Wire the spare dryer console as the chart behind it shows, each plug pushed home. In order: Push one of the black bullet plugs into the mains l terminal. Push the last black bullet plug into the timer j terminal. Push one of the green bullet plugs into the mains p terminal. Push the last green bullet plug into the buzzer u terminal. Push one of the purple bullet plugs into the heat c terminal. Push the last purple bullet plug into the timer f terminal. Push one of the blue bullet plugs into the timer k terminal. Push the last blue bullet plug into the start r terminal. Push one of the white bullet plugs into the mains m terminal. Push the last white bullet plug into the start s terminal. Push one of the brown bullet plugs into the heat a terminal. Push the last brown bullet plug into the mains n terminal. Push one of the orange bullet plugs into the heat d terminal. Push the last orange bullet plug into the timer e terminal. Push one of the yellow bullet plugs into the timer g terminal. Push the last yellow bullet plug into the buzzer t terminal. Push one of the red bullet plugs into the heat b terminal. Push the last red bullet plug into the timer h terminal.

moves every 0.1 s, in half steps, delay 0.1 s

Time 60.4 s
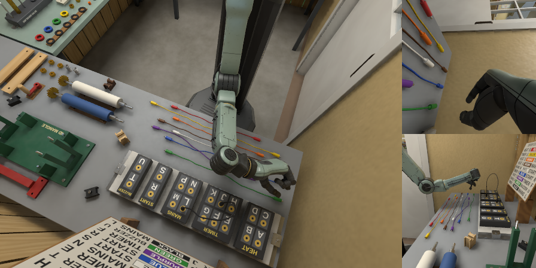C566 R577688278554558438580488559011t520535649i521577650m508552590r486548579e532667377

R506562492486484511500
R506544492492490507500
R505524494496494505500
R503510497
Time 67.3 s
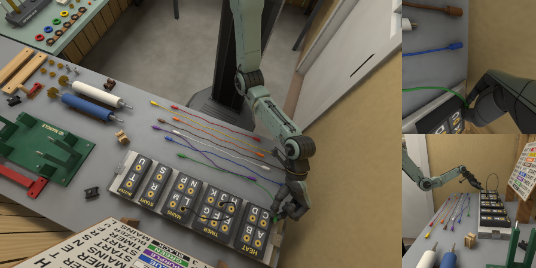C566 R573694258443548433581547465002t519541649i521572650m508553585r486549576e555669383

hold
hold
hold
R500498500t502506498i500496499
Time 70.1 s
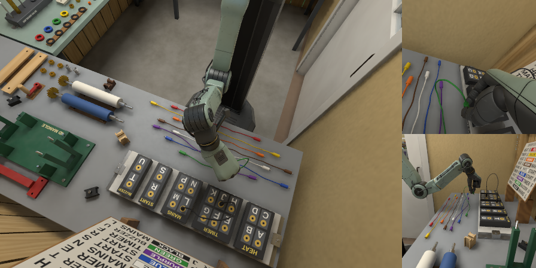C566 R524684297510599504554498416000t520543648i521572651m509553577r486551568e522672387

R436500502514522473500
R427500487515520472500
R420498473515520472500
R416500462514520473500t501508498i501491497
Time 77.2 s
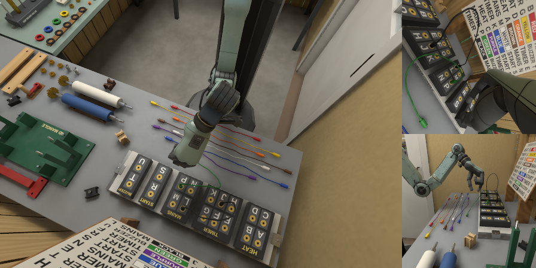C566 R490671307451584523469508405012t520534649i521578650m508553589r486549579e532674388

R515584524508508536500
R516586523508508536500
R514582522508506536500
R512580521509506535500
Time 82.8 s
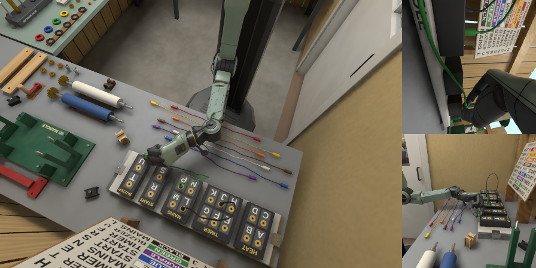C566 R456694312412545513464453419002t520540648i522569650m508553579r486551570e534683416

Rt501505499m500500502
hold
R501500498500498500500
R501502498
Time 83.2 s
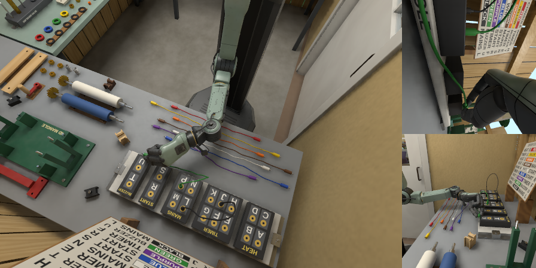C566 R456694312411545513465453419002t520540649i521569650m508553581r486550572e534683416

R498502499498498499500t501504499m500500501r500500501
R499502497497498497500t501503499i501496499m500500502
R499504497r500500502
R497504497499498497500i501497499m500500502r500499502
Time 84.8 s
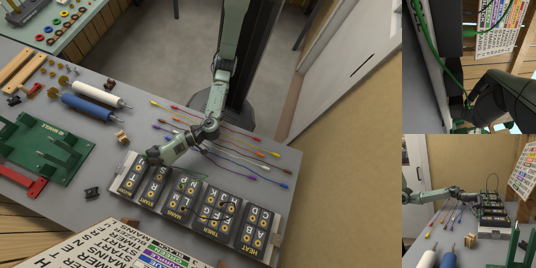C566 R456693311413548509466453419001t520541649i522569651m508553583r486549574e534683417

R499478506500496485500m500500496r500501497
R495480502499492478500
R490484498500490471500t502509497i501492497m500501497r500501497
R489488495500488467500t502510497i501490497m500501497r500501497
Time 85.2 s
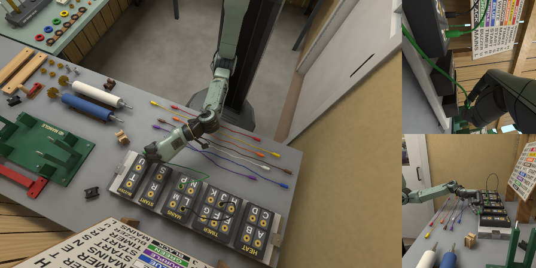C566 R456689312422562504463459417001t520541649i522568651m508553579r486550571e533683417

R488490492500488467500t502512497i502489496
R488490492498488466500t502513496i502487495r500501498
R488490492498488466500t502515496i502486495m500500499
R488490492498488466500t502516495i502485495
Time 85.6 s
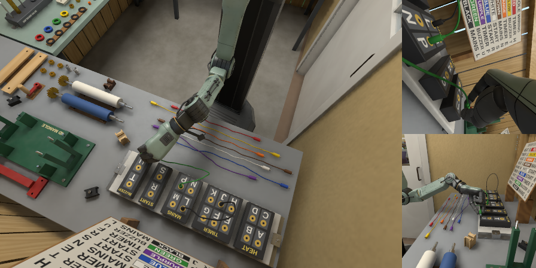C566 R454688310437578498462467414001t520541649i522568650m508554576r486552568e528682413

R489490491498488466500
R487492490500486467500
R486492492500486465500
R486492492499488464500
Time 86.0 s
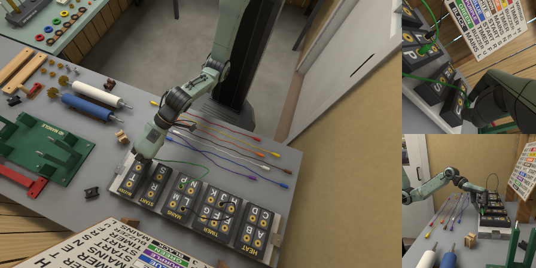C566 R452687308460591493463476410000t520542648i522568651m508554576r486552567e520679406

R486492492499488464500
R486494492500488467500
R486494492500488467500
R486494492499488464500
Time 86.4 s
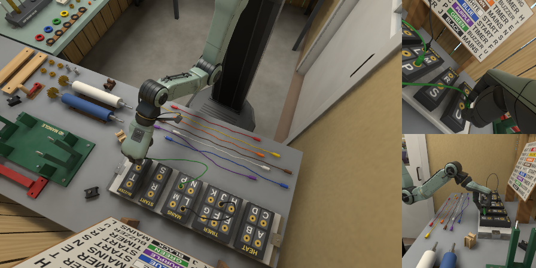C566 R450685306486598489467485407000t520542648i522568651m508554576r486552567e509675400

R484494491499488464500
R484494491500488467500
R484494491500488467500t503514496i503486495
R486496492500488467500t503516495i503484494
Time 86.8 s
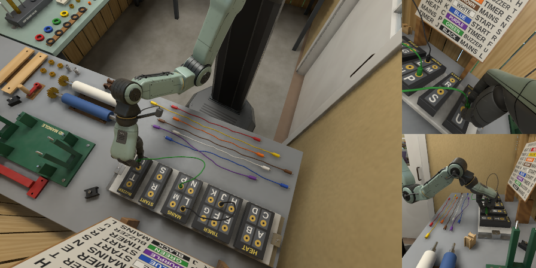C566 R448684304516598489474494404000t520542648i522568651m508554576r486552567e497668394

R486496492500488467500
R486496492498488466500t502511497i501489496
R486500492499490469500t502512497i501488496
R489506491499492473500t503514495i502486495
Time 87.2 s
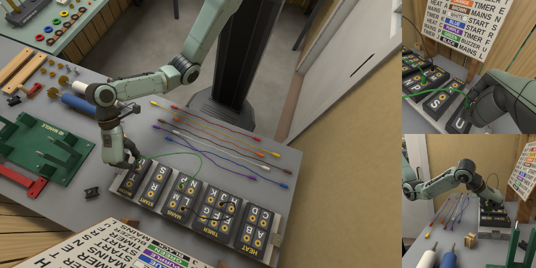C566 R447683302539592491482498402001t520541649i522568651m508554576r486552567e486659390

R492512494498494479500t503516495i503485495
R495516496499496488500
R498516499500498496500
R500512500i501484494
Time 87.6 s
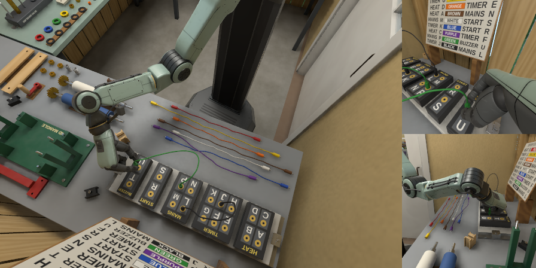C566 R446686301551586493486500401000t520542648i523568651m508554576r486552567e482655389

Rt502511497i500489496
Rt502507498i500493497
Ri501493498
hold
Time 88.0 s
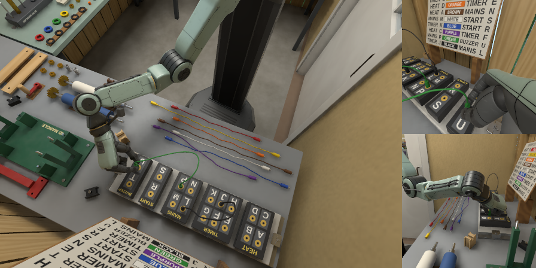C566 R446687301551586493486500401001t521541649i522569650m508554576r486552567e482656389

Rm500500501r500500501
hold
hold
hold
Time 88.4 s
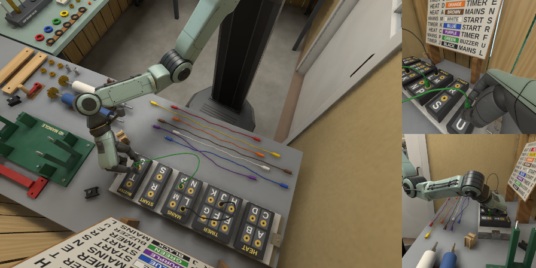C566 R446687301551586493486500401001t521541649i521569651m508554577r486552568e482656389

R498506499497500497500
R498512499494502495500
R499512502
R500512500
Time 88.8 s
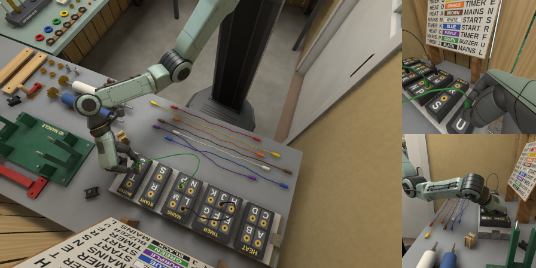C566 R445689301553584490485498401001t521541649i521569651m508554577r486552568e482656390

R500512500
R500510500
Rt500508498i502490497
R500508500t500510497i502489496m500500499r500500499
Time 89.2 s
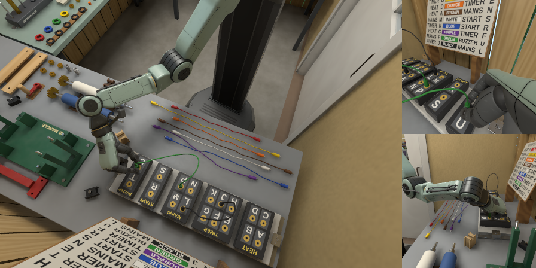C566 R445690301553584490485497401001t522542648i521569651m508554577r486552568e482656390

Rt499511497i502487496
Rt500513496i502486495
Rt500518494i503482493
Rt501528489i505472487m500500501r500499501
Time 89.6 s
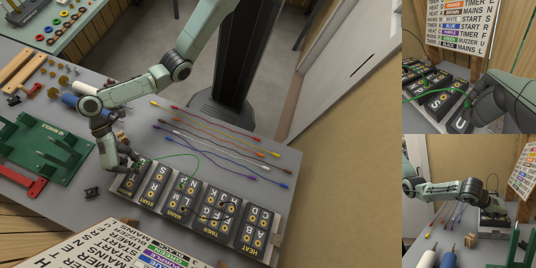C566 R445690301553584490485497401000t522542648i522568651m508554576r486552567e482656390

R500508500t502532487i506468485
R499512502
R501514503i506469485m500500499r500501499
R501518503
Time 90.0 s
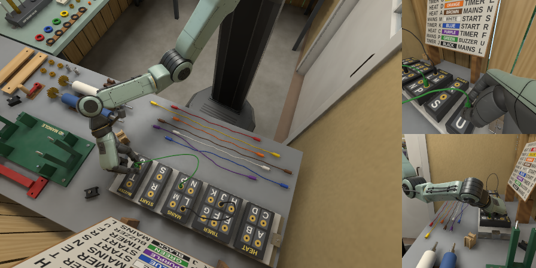C566 R445691301553584490485497401000t522543648i522568650m508554577r486551568e482656390

R501522503
R501524503
R501524503
hold
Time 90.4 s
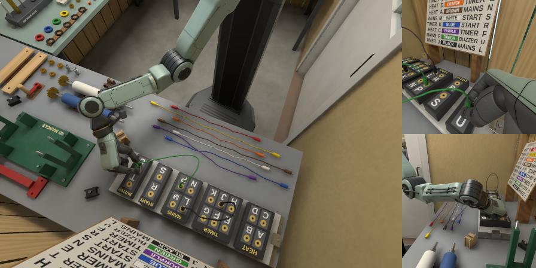C566 R446692301553584489485497401000t522543648i522567650m508554576r486552567e482657390

hold
R499520502503500499500
R499518502t500516495i503483494
R499514502t499500500i500500501
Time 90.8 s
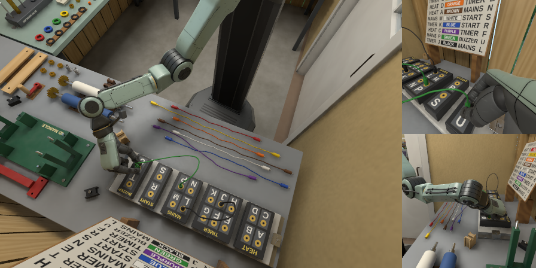C566 R446692301553584489485497401000t522542648i522568650m508554576r486552567e482656390

R500508500t500499500i500501500
R500502500500500500500
R497490501t500499500i500500499
R492478503
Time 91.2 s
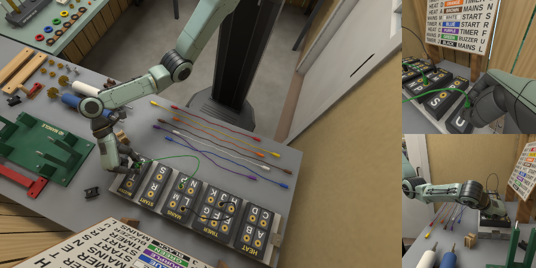C566 R445692301553584489485497401003t523540649i522570651m508554576r486552567e482657390

R483462503t499496499i499504499m500500501r500500501
R474448504497498501500t498492500i499508499m500500502r500498505
R473436506494494504500t498494500i499508499m500499509r500499506
R480434506489490506500t498498500i499505500m500499506r500499506
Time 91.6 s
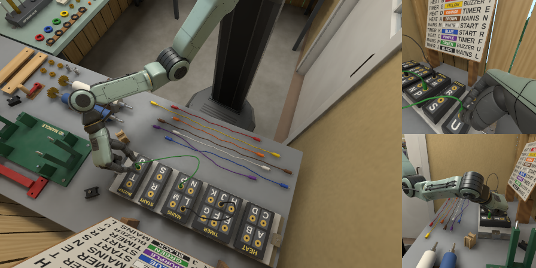C566 R440681302552584488487494401012t521534649i521577650m508553579r486551571e478653389

R489436504485484509500i500501500m500497506r500499506
R497442501480478511500t499501500m500500506r500499505
R500444500477476512500m500500506r500498505
R501448503477476512500m500502504
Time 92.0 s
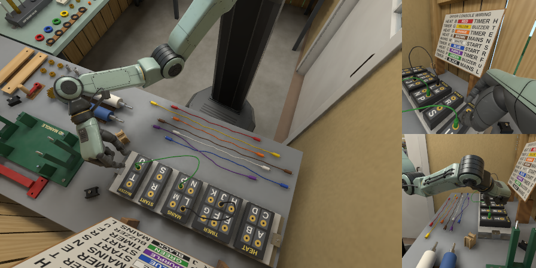C566 R439667302547587483503479402012t520535648i521579650m508552587r486549578e474649389

R505448502475474513500m500501502
R513448501475474513500
R528450502477476512500
R544454500477476512500
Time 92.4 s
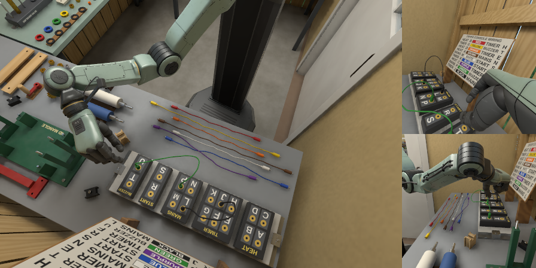C566 R442656302542587475524463410012t520535649i521578650m508553589r486548579e472647388

R562464499475474511500
R580474499475474511500
R590484499477474512500
R597492498477474512500
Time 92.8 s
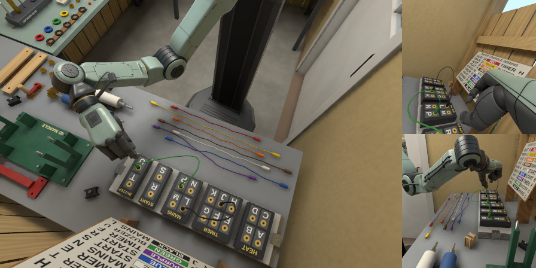C566 R458649302539586467545451425012t520535649i521578650m508553589r486548579e479653388

R600496497475474511500
R599500499475474511500
R599502499475474511500
R600504497477474512500
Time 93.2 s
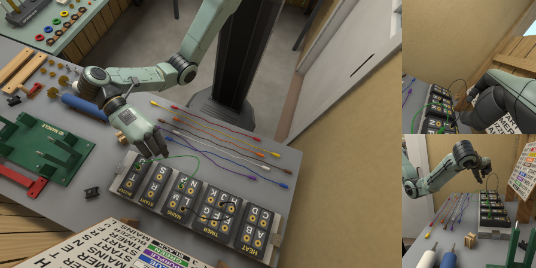C566 R483649301537582457565444449012t520535649i521578650m508553589r486548579e490661389

R600502497477474512500
R600502497475474511500
R599502499475476511500
R597504498477476512500
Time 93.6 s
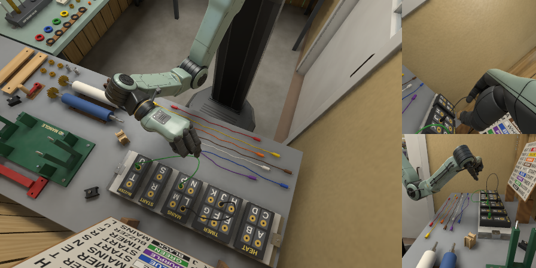C566 R502649300538578450577444470012t520535649i521578650m508553589r486548579e501667389

R597502498477474512500
R597502498475474511500
R597504498475474511500
R597506498477474512500
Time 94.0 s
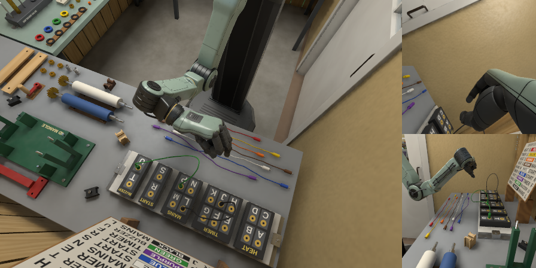C566 R524649300541572444586449496012t520535649i521578650m508553589r486548579e510670389

R596514497476474513500
R593526498476474513500
R582540498475476511500
R566560499475476511500
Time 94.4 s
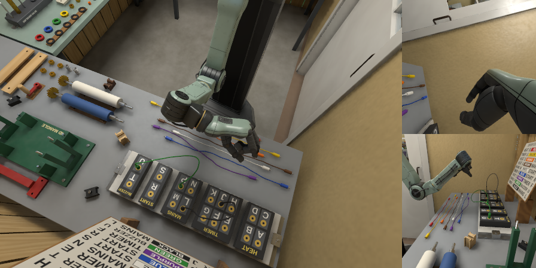C566 R545654299545565439589460522012t520535649i521578650m508553589r486548579e519673390

R548576500477474512500
R530586501477474512500
R513590499476476513500
R504592500476476513500
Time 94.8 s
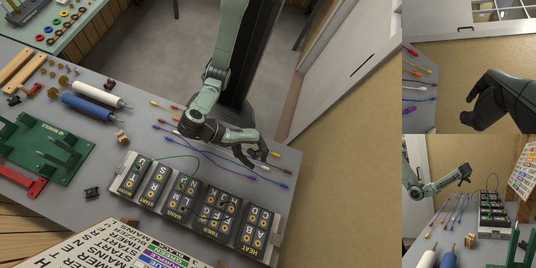C566 R553673299551558437585474545012t520535649i521578650m508553589r486548579e524675393

R500592500476476513500
R497590501476476513500
R499586497478476514500
R503574493481480513500
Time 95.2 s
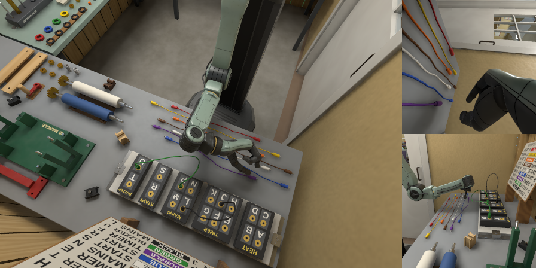C566 R553693299558552437576492564012t520535649i521578650m508553589r486548579e524675393

R506556492487486509500
R508534493493494506500
R504516495497498503500
R501506498
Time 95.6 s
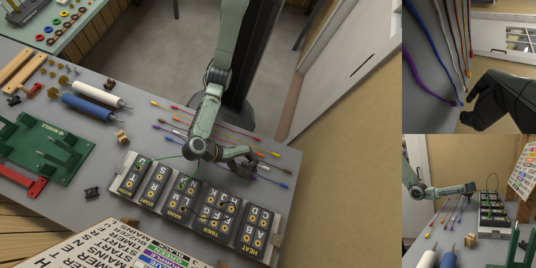C566 R555701297560550438572500570012t520535649i521578650m508553589r486548579e525675391

hold
hold
R506510496
R510522493502500501500
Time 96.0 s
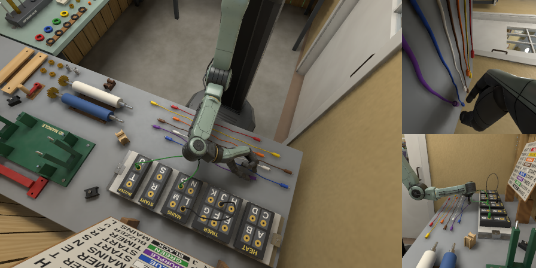C566 R555702297560550438572500569012t520535649i521578650m508553589r486548579e525675391

R510530492
R509532491
R505522494
R501512498
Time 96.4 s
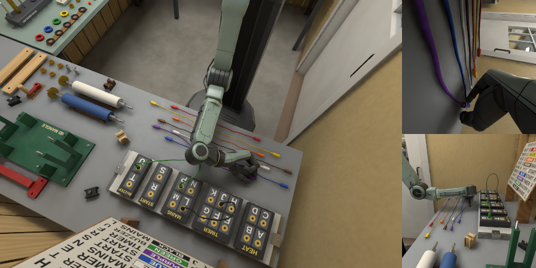C566 R557709295560550438572500570012t520535649i521578650m508553589r486548579e525674390

hold
hold
Rt500503499i500497499
Rt501508498i501493498m500500497r500500497
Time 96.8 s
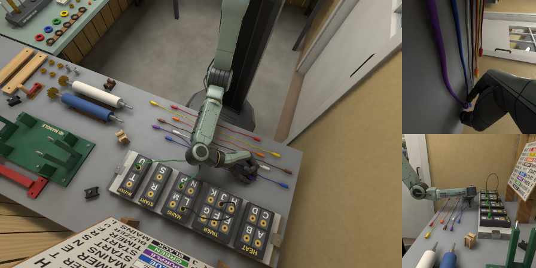C566 R557709295560550438572500569011t520535648i521578650m508553589r486548579e525674390

Rt500501500i500499500m500500501r501500500
Rt500503500i500497500m500500499r500500499
Rt500502500i500498500m500500496r500500497
Rt500501500i500499500m500500496
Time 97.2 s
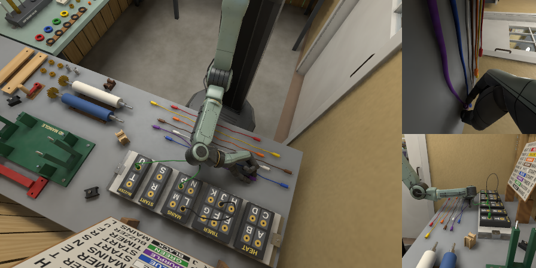C566 R557709295560550438572500569005t520539648i521574649m508553587r486548578e525674390

Rt500501500m500500496r500500496
Rm500500497r500501497
hold
Ri500499500
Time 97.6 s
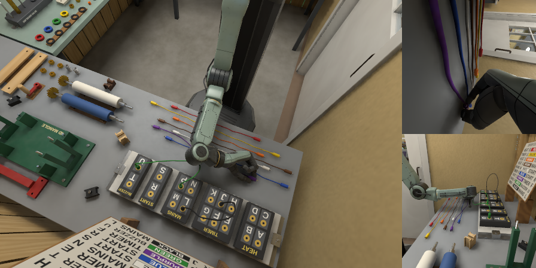C566 R557709295560550438572500569005t520540648i521574649m509553582r486549573e525674390

hold
hold
Rt500501500
hold
hold
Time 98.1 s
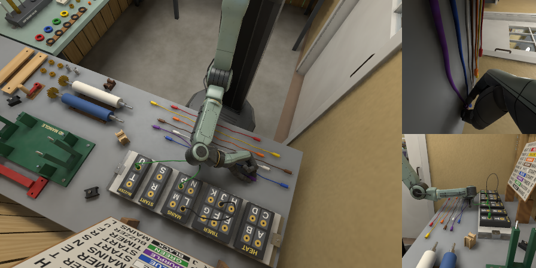C566 R557709295560550438572500569004t520540648i521574649m509553582r486549573e525674390

Ri500499500
hold
Rt500501500
Ri500498500
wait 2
Rt500502500
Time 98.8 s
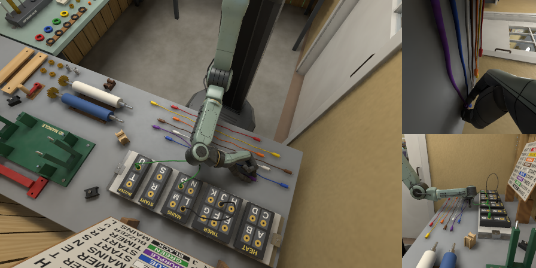C566 R557709295560550438572500569003t520541648i521573650m509553582r486549573e525674390

hold
Rt500501500i500499500
Rt500499500i500501500
hold
Rt500498500i500502500
Rt500498500
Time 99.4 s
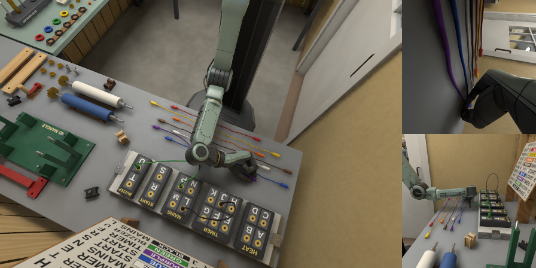C566 R557709295560550438572500569005t520540648i521574650m509553582r486549573e525674390

Rt500497500i499503500
Ri499503500
Ri499503500
hold
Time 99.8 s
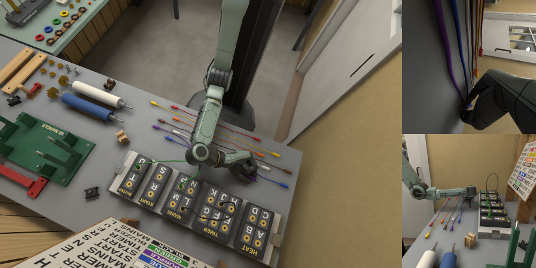C566 R557709295560550438572500569009t520537648i521577650m509553582r486549573e525674390

Ri500502500
Ri500501500
R500498500i500499500
R500496500
R500494500t500499500m500500502r500500502
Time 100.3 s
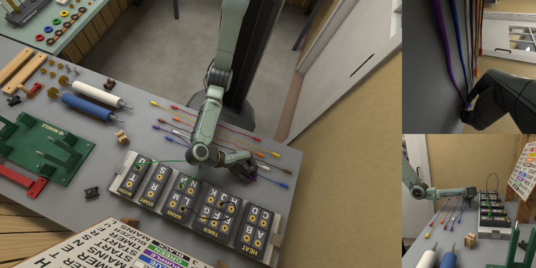C566 R557709295560550438572500569009t520537648i521577650m509553582r486549573e525674390

R499488502502502501500t500498500r500499504
R498482504504502502500i500501500m500500503r500499505
R497472507506504505500m499500503r500499504
R495466511511508509500r500500503
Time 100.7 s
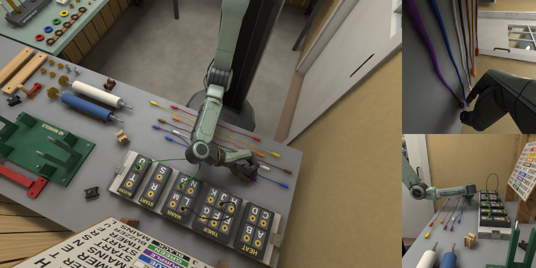C566 R557705296558554438573500568011t520535648i521578650m508553585r486548578e526674391

R495472511514510513500m500500503
R499480508514510513500m500500503
R502490501509506509500
R503500497505502504500m500500502
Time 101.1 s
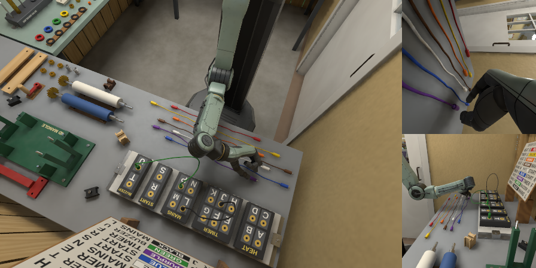C566 R556701298548564440578500563011t520535648i521578650m508552588r486548579e527675392

R503502497
hold
hold
hold
R502512495500504500500
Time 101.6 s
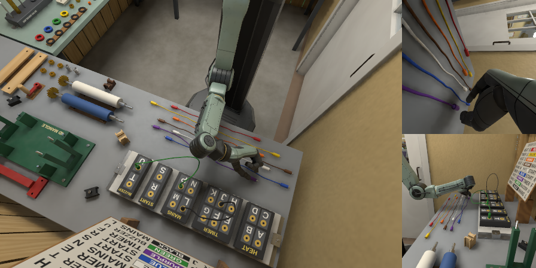C566 R556701297548565440578500563011t520535648i521578650m508552589r486549579e527675391

R507524490501508498500
R509532489501508498500
R509532491500508500500
R505524494
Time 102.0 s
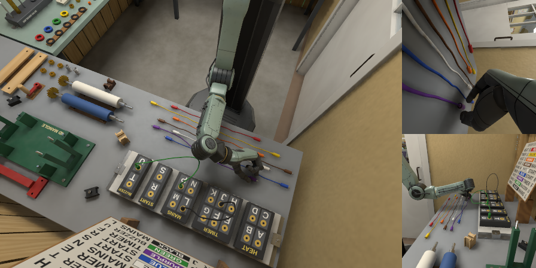C566 R558707295545565438581499558011t520535648i521578650m508552589r486549579e528676393

R501514498
hold
R500502500
Rt500504499i500496499m500500499r500500499
Rt501505499i501495499m500500496r500500496
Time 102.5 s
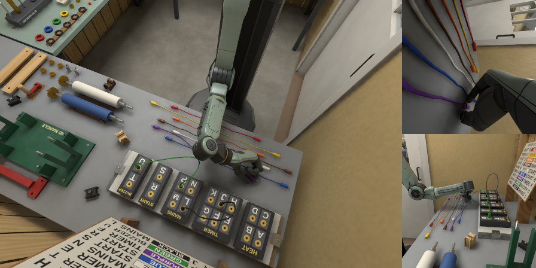C566 R558709295544564438582499558011t519535648i520578650m508552589r486549579e528676393

hold
Rm500500496r500500496
Rt500502500i500497500m500500496r500500497
Rm500500496r500500497
